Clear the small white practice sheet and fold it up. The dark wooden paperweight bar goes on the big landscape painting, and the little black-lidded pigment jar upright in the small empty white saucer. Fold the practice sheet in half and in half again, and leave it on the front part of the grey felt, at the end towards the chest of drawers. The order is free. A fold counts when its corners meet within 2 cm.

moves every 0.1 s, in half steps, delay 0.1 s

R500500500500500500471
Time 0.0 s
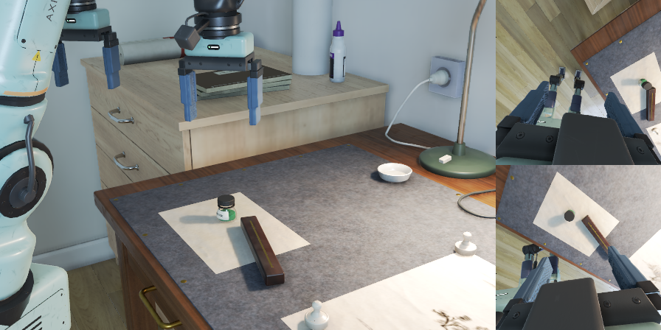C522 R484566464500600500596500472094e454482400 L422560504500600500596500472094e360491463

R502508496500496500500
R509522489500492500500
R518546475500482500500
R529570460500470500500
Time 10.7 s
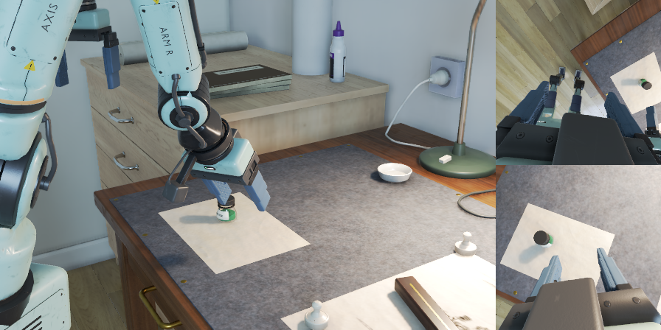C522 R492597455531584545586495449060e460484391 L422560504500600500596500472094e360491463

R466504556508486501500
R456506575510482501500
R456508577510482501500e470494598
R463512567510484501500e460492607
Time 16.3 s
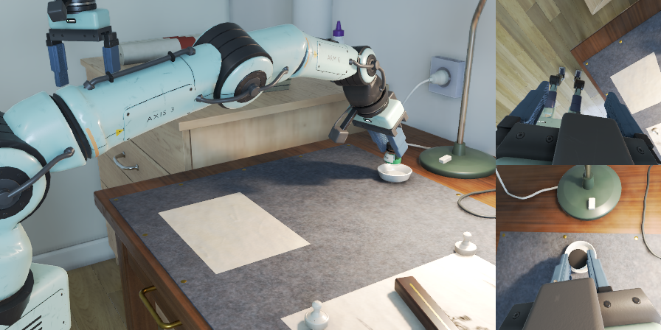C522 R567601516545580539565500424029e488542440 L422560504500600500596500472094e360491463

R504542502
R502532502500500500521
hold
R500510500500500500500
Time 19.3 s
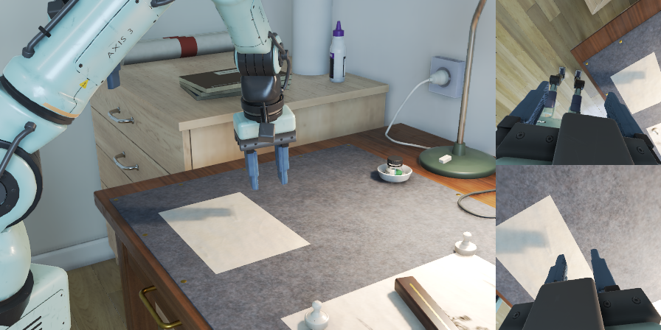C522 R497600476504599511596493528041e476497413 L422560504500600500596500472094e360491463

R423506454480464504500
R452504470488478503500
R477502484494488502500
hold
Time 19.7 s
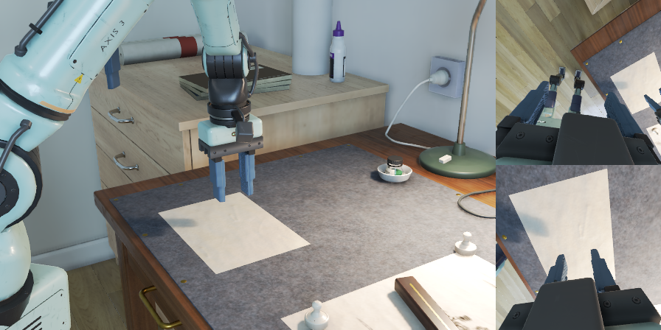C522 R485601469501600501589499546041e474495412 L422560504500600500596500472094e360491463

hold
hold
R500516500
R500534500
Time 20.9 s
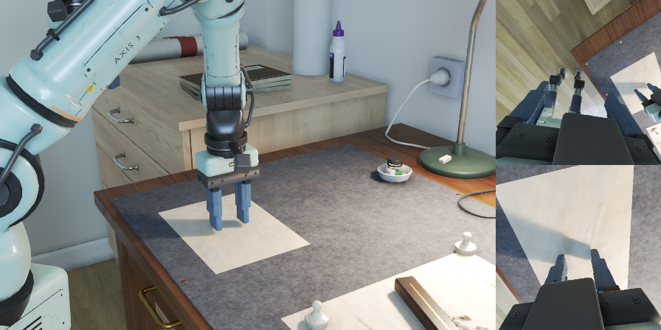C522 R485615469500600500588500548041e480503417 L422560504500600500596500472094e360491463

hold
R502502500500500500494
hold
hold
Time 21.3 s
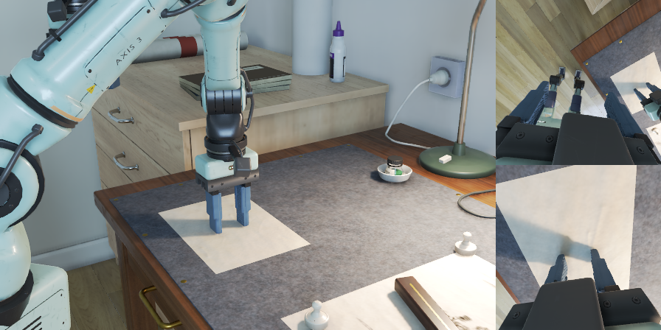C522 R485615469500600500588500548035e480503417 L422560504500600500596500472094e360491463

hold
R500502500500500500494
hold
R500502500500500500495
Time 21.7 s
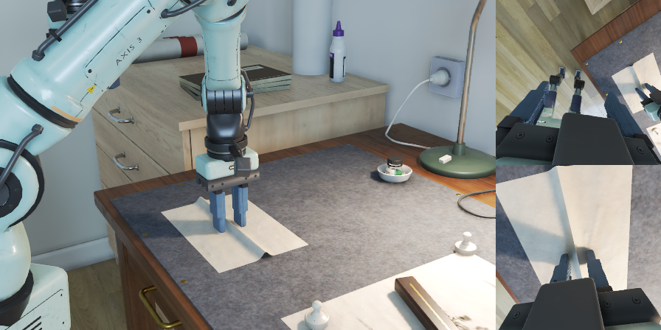C522 R485615469500600500588500548029e480503417 L422560504500600500596500472094e360491463

hold
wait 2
R500496500
R500490500
R500488500
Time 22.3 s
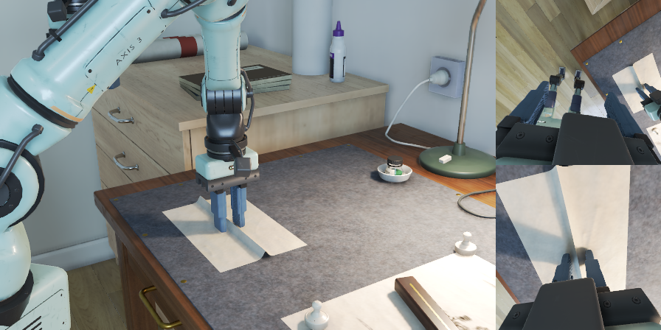C522 R485615469500600500588500548024e480503417 L422560504500600500596500472094e360491463

R500488500500500500536
R500492500
hold
hold
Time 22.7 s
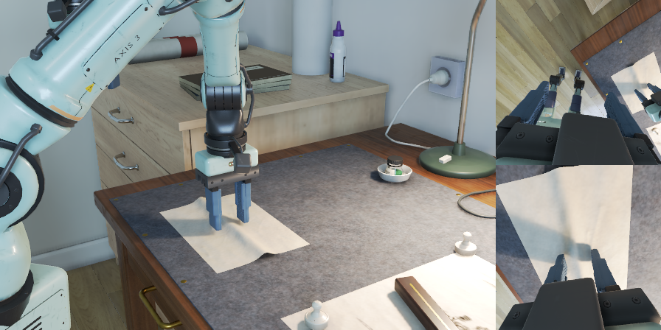C522 R485613469500600500588500548060e479502416 L422560504500600500596500472094e360491463

R500500500500500500522
R500502500
R500506500
R500510500
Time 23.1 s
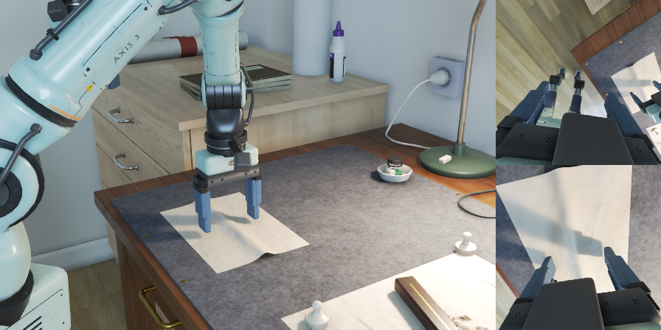C522 R485613469500600500588500548082e479502416 L422560504500600500596500472094e360491463

R500512500
R500512500
R500510500
hold
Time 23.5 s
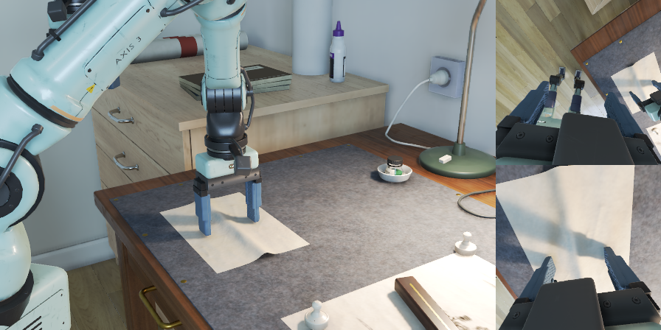C522 R485615469500600500588500548082e480503417 L422560504500600500596500472094e360491463

hold
R500504500500500500490
hold
hold
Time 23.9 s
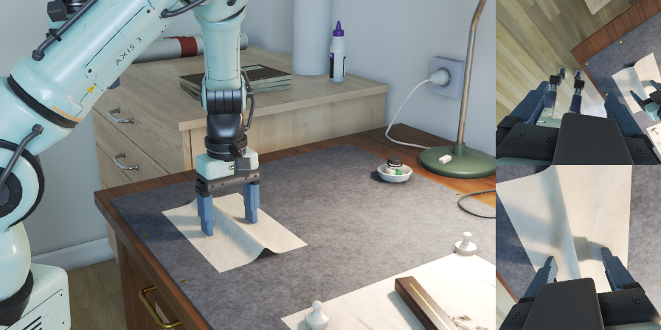C522 R485615469500600500588500548072e480503417 L422560504500600500596500472094e360491463

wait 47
R502504498500500500490
hold
hold
R500504500500500500497
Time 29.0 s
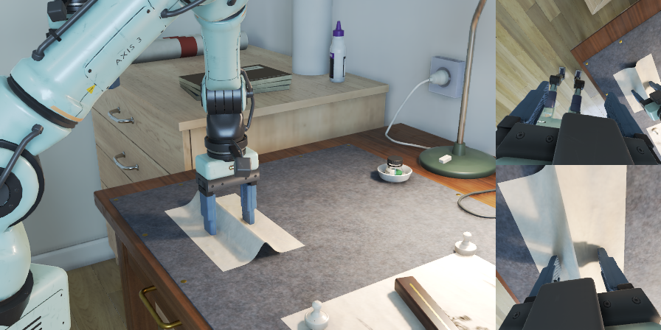C522 R485615469500600500588500548063e480503417 L422560504500600500596500472094e360491463

hold
hold
R500504500500500500490
R500504498500500500490
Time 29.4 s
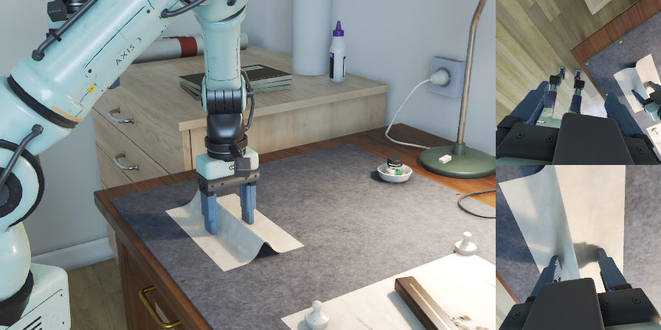C522 R485615469500600500588500548050e480503417 L422560504500600500596500472094e360491463

hold
hold
R500504500500500500490
R500502500500500500490
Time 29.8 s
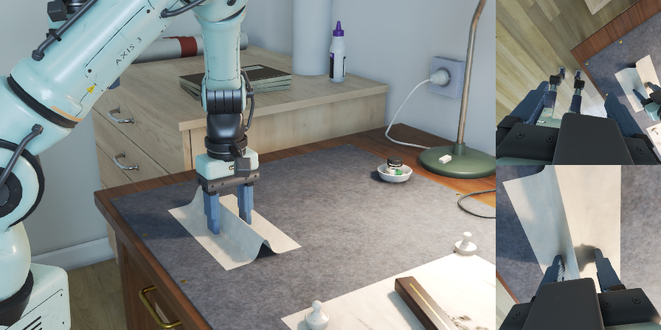C522 R485615469500600500588500548040e480503417 L422560504500600500596500472094e360491463

R502502500500500500492
R502500500
R502498500500500500490
R500496498
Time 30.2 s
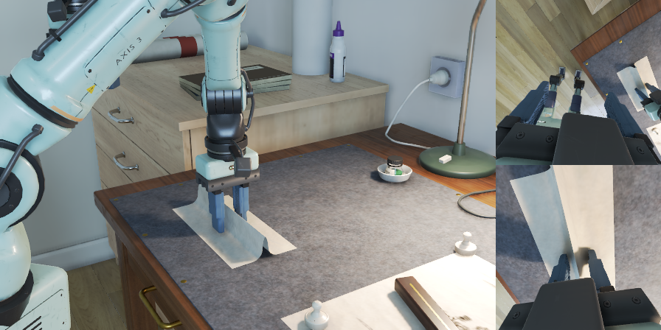C522 R485615469500600500588500548023e480503417 L422560504500600500596500472094e360491463

R500496498500500500490
R500494500
R500494500500500500494
R500494500
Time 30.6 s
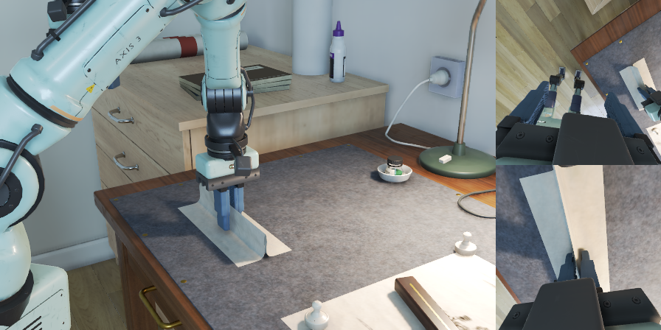C522 R485614469500600500588500548006e479502416 L422560504500600500596500472094e360491463

R500494500
R500494500
R500492500
R500490500
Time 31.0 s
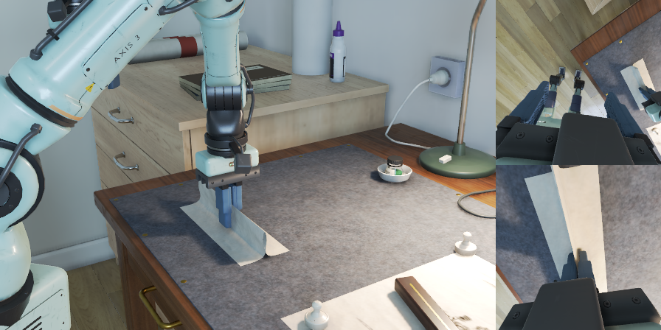C522 R485613469500600500588500548006e479502416 L422560504500600500596500472094e360491463

R500486500
R500474500
R500458500
R500438500
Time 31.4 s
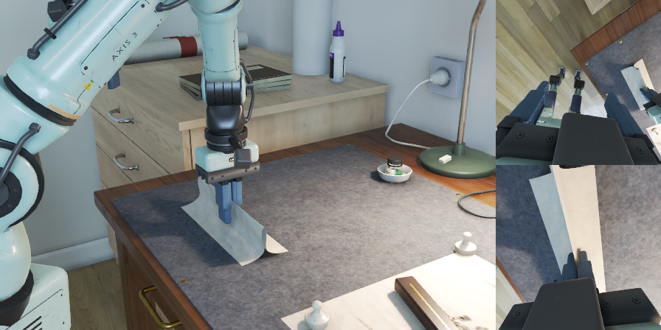C522 R485610469500600500588500548006e477500415 L422560504500600500596500472094e360491463

R498422500
R498422500
R498430500
R500454500
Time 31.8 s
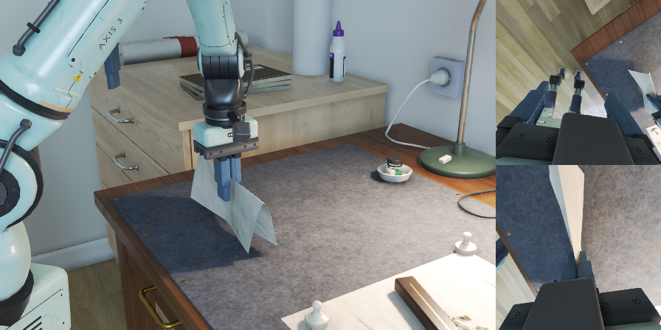C522 R485599469500600500588500548006e472494411 L422560504500600500596500472094e360491463

hold
R500490500
hold
hold
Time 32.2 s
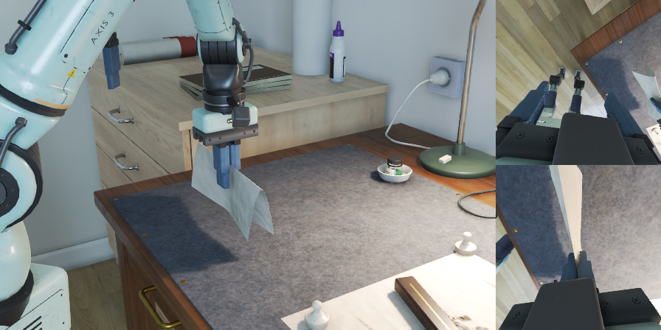C522 R485596469500600500588500548006e470492410 L422560504500600500596500472094e360491463

hold
hold
hold
hold
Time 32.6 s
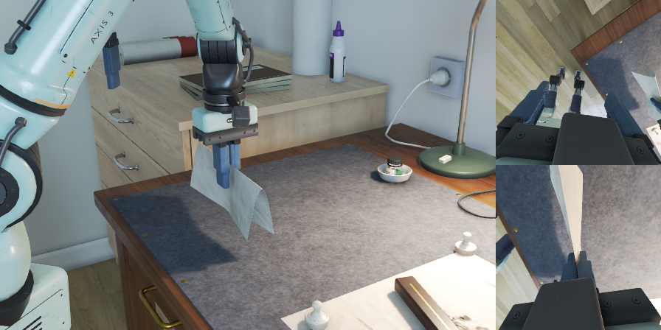C522 R485595469500600500588500548006e470492410 L422560504500600500596500472094e360491463

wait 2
L502500500500500498500
R498498502499504508500 L508506497497500492500
R496496502499510516500 L519512491491502481500
R490492503500518532500 L533522483485504467500
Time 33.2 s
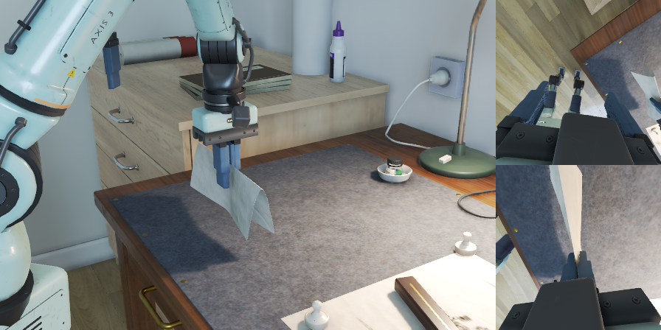C522 R485595469499600500588501547006e471493410 L423561503502600499596498472094e359491463

R486488503501524544500e535524491 L546528475480506450500
R481482507502530554500e543532487 L556534470475508440500
R481480507501532560500 L563536467473508432500
R481478509501534564500 L565536467471508430500
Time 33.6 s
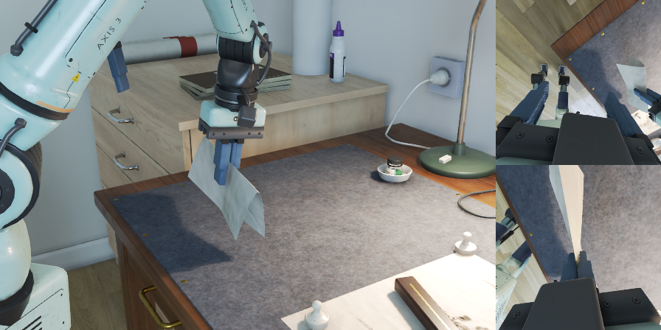C522 R482594469477597502591521536006e476497409 L430565500526596488591472470094e353492466

R481476509501536566500 L565534467469506427500
R483474509501536566500 L565532467469506427500
R483472511501536564500 L563532469469506427500
R485472511501536564500 L563530469469506427500
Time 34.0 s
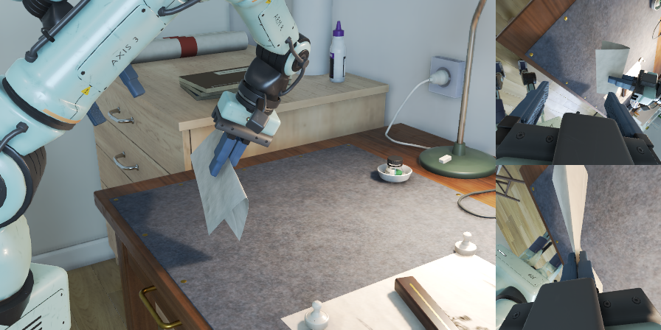C522 R480590471446584509584552519006e484504407 L440571494558577473572436474094e346498475

R485472513501536564500 L561528469469508427500
R487470511501536566500 L558526470469508427500
R489470511501536566500 L556524472469506427500
R491468511501536566500 L552522474471506430500
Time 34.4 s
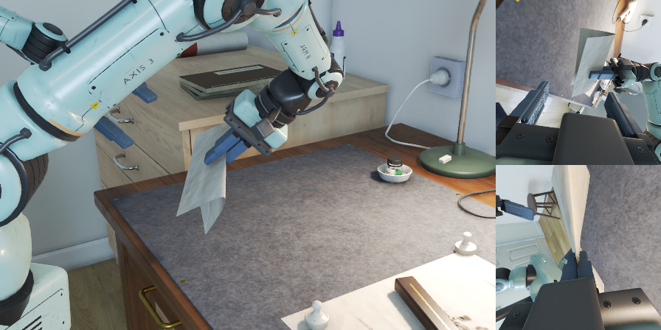C522 R477586472424561522564577505006e490512404 L449575489579545459542411484094e341517489

R493470512501536566500 L548520476471506432500
R493470512501534564500 L540516481476504442500
R495472512501532560500 L529512484481502454500
R497476510500526550500 L517506491488500471500
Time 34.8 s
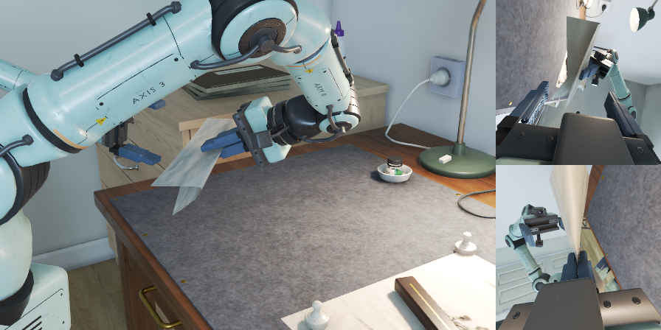C522 R476581474413533537534594496006e495519400 L456579486588510453509400496094e339543498

R497480508501520538500 L508504495
R500488504500512524500
hold
hold
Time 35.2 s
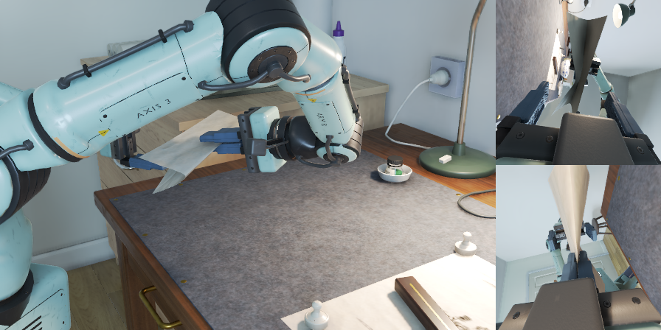C522 R475578475413515547513599493006e497523397 L458579485588500453500400500094e339548499

hold
hold
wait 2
L517498489
L536496481
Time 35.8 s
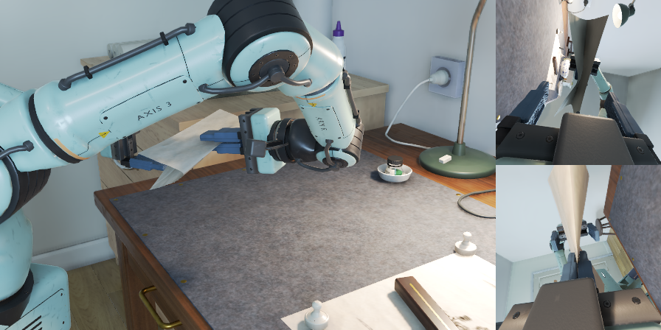C522 R476578475413514547512599493006e497523397 L458579485588500453500400500094e340548499

L559494466
L573494460
L573494460
L565494465
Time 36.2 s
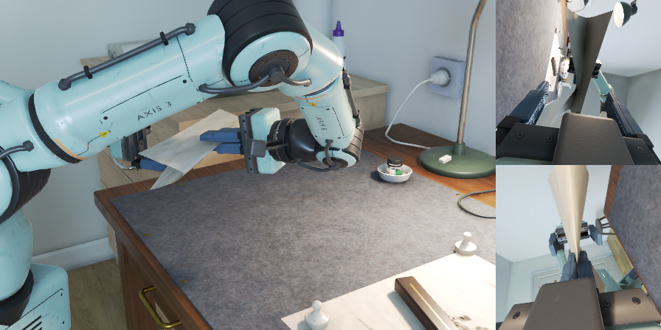C522 R476578475413514547512599493006e497523397 L466579480588500453500400500094e347550499

L544496475
hold
hold
L502500498500500500460
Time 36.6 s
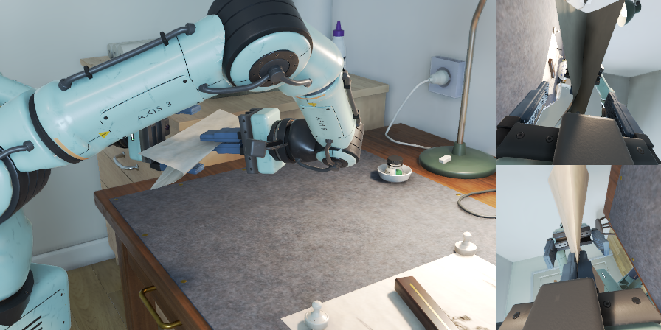C522 R476578475413514547512599493006e497523397 L473578476588500452500400500094e352551499

L500500500500500500460
L500500500500500500465
hold
L500500500500500500470
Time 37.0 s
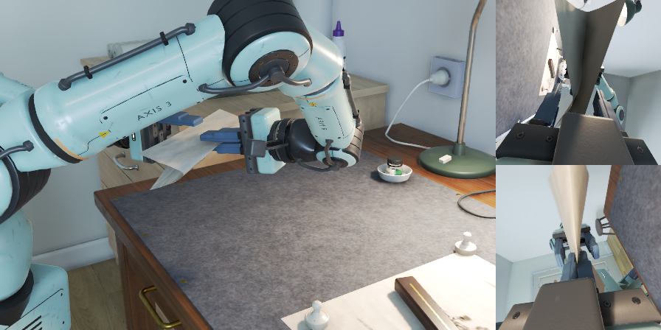C522 R476578475413514547512599493006e497523397 L474578476588500453500400500051e352551499

hold
L500500500500500500497
L500500500500500500490
L500500500500500500491
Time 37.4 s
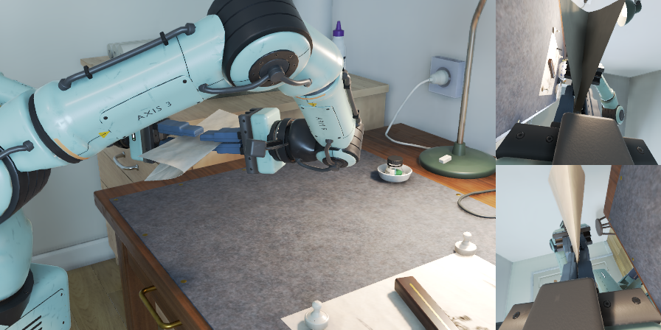C522 R476578475413514547512599493006e497523397 L474578476588500453500400500010e352551499

L500500500500500500495
hold
hold
hold
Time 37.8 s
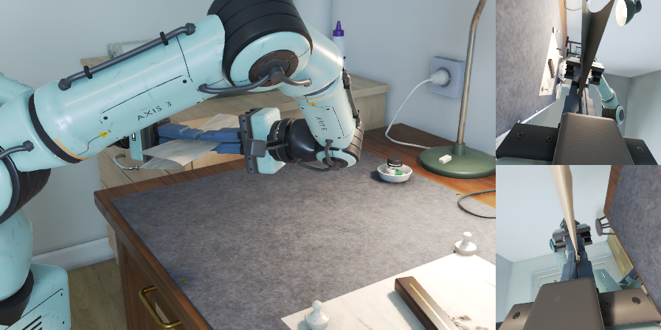C522 R476578475413514547512599493006e497523397 L474578476588500453500400500006e352551499

hold
hold
hold
hold
hold
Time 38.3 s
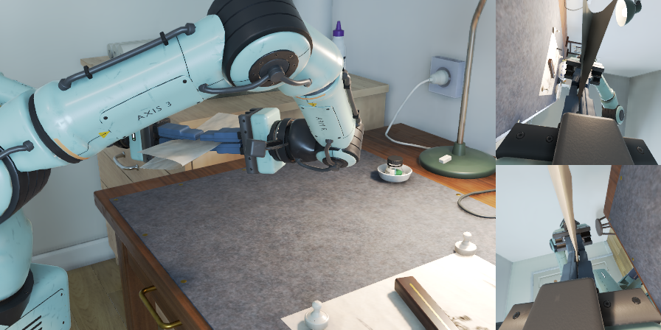C522 R476578475413514547512599493006e497523397 L474578476588500453500400500006e352551499

hold
hold
hold
hold
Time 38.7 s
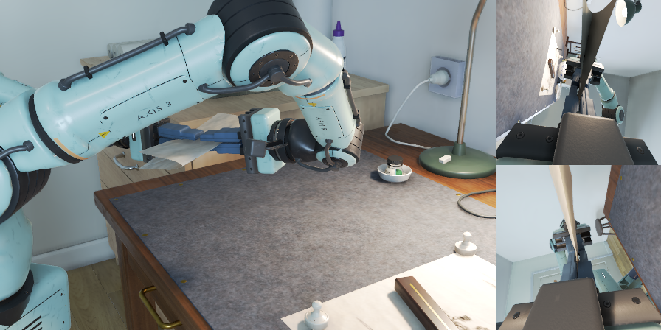C522 R476578475413514547512599493006e497523397 L474578476588500453500400500006e352551499

hold
hold
hold
hold
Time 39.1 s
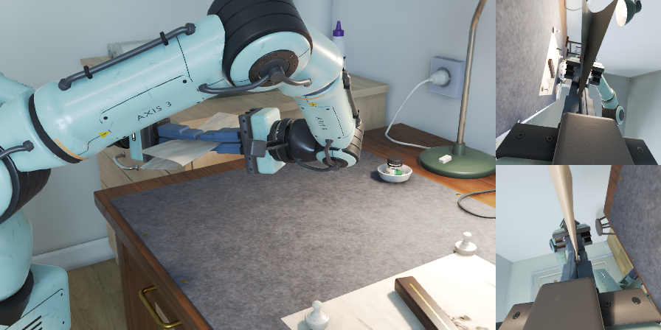C522 R476578475413514547512599493006e497523397 L474578476588500453500400500006e352551499

hold
hold
hold
hold
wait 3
